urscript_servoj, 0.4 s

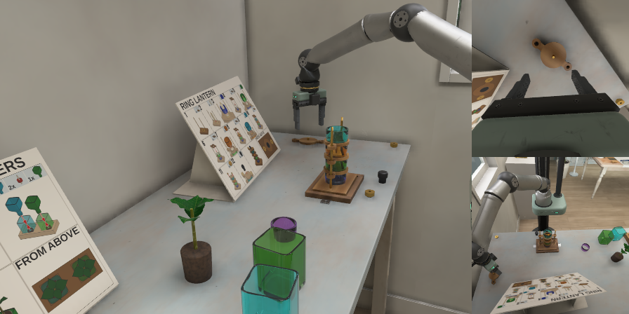R joints 36 59 18 58 -16 66 22, 643 -318 81, 0 0 -100, -67 -75 0, 86. Torso joints 467. Base. Camera 211 1046 489, 45 -83 -34, -89 -46 -6
servoj([0.6284, 1.0303, 0.3058, 1.0090, -0.2876, 1.1432, 0.3833])
rq_move(56)
set_torso([0.467])
set_base([0.000, 0.000, 0.0000])

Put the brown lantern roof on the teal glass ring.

servoj([0.6248, 1.1597, 0.2959, 0.8432, -0.2921, 1.1726, 0.3256])
